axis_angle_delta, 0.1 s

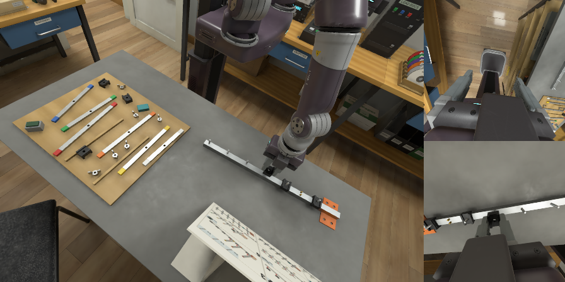R 384 -437 65, 0 0 -100, -99 -11 0, 25. L 350 25 321, 0 0 -100, 0 -100 0, 94. Base. Camera 323 -825 593, -22 54 -81, 81 56 16

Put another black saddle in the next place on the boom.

right position: 0.0 0.1 -0.5; gripper: 1.5
left position: 0.0 0.0 0.0; rotation: -0.72 -0.70 -0.01 0.1
base: 0.0 0.0 0.0
